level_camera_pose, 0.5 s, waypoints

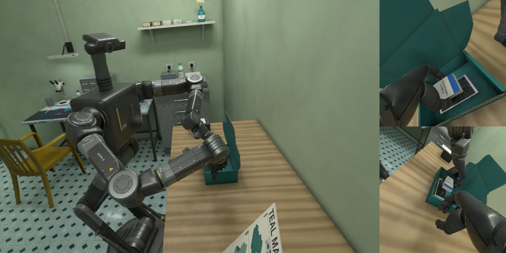R 54 579 719, 0 100 0, 13 -1 99, 24, tips 15 27 124, 24 66 125, 6 66 125, -10 40 66, -22 39 60. L 79 616 913, 1 100 0, -100 1 -5, 49, tips 14 -15 124, 23 -79 126, 7 -79 125, -10 -43 56, -22 -42 51. Base. Camera 1548, -4 44 90, 100 8 0
R514645430500600500513499599024t500500500i500500500m500500500r500500500l500500500 L520654478501600500400501495049t500500500i500500500m500500500r500500500l500500500 B500500500

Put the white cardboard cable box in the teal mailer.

Rt500499500 L520665478501600500400501496034t501481497i499509499m499511498
